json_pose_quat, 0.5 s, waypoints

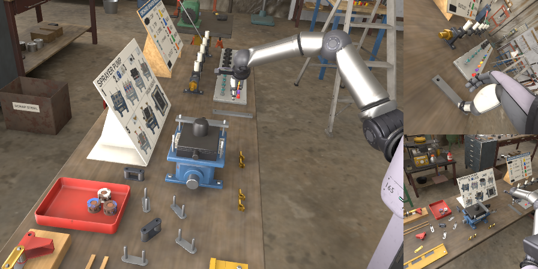R 360 -629 99, 0 0 -100, -31 -95 0, 31, tips 13 18 104, 20 61 105, 6 61 105, -8 34 55. Base. Camera 806 553 677, -23 -82 -52, -97 22 8
{"arm": {"position": [0.360, -0.629, 0.099], "rotation": [0.001, -0.988, 0.155, 0.003], "gripper": 0.031, "thumb": [0.013, 0.018, 0.104], "index": [0.020, 0.061, 0.105], "middle": [0.006, 0.061, 0.105], "ring": [-0.008, 0.034, 0.055]}, "base": [0.000, 0.000, 0.000]}

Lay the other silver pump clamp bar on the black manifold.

{"arm": {"position": [0.345, -0.650, 0.030], "rotation": [0.000, -0.989, 0.151, -0.002], "gripper": 0.030, "index": [0.020, 0.060, 0.105], "middle": [0.005, 0.061, 0.105]}}
